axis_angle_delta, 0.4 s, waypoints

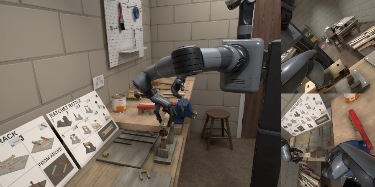R 367 31 210, -60 74 -29, 64 23 -73, 23, tips 17 27 123, 25 67 125, 6 67 124, -14 67 121. L 331 323 146, -8 -1 -100, 97 23 -8, 26, tips 16 -25 123, 25 -67 125, 6 -67 125, -13 -42 56. Base. Camera -35 1103 538, 52 -81 -28, -85 -53 -5

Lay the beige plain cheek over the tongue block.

right position: 0.0 0.0 0.0; gripper: 2.4; thumb: 0.0 0.1 0.0; index: 0.0 0.0 0.0; middle: 0.0 0.0 0.0; ring: 0.0 0.1 0.0
left position: 0.0 0.0 -0.8; rotation: 0.52 0.85 0.07 0.3; gripper: 1.1; thumb: 0.5 -3.2 -1.1; index: -0.1 1.7 -0.6; middle: 0.0 1.7 -0.7; ring: 0.0 -0.1 0.0
base: 0.0 0.0 0.0
